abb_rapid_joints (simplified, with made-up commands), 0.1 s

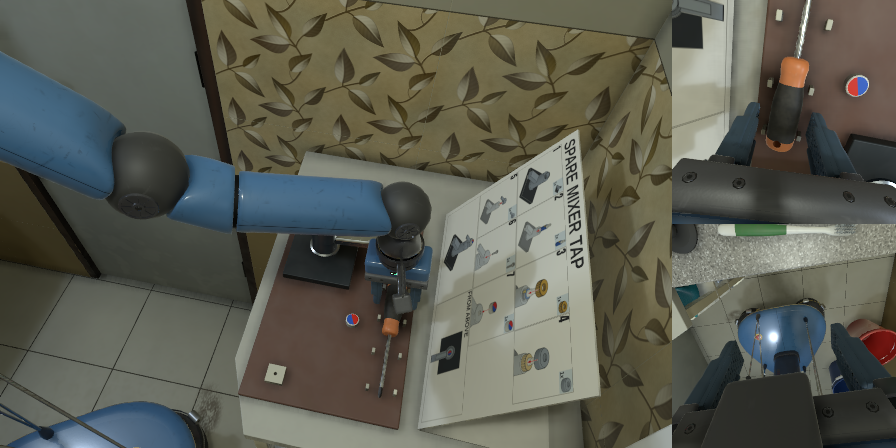R joints -20 9 105 0 -113 20, 454 -81 141, 0 0 -100, 0 -100 0, 94. L joints 15 37 43 2 -75 72, 637 354 48, 9 -1 -100, -99 6 -9, 50. Torso joints 803. Base. Camera 583 -70 786, -7 60 -80, 99 16 3
T_ROB_R: MoveAbsJ [-19.8,8.6,104.6,0.0,-113.2,19.8], v10, fine, tool0;
T_ROB_R: g_MoveTo 94.0;
T_ROB_L: MoveAbsJ [14.5,37.3,42.9,1.6,-75.5,71.8], v10, fine, tool0;
T_ROB_L: g_MoveTo 49.7;
Set_torso [803.1];
Set_base [0.0,0.0,0.0];

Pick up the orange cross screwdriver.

T_ROB_R: MoveAbsJ [-19.7,8.5,104.6,0.0,-113.2,19.8], v10, fine, tool0;
T_ROB_L: MoveAbsJ [14.5,38.5,38.0,1.7,-71.7,71.7], v200, fine, tool0;
